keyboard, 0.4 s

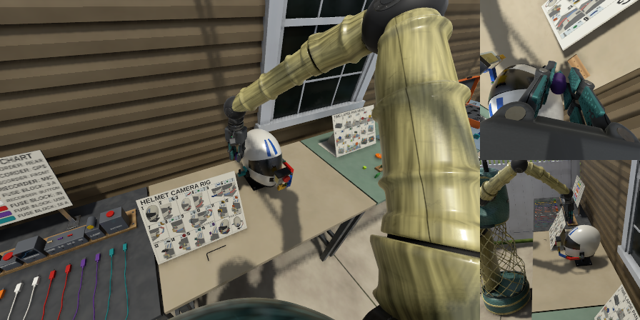R -15 536 673, 1 100 3, -90 0 44, 25. Base. Head -15 40. Camera 1684, 0 64 77, 100 0 0

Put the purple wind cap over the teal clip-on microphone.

> d5 f64 w51 k1 e29 j1 x25
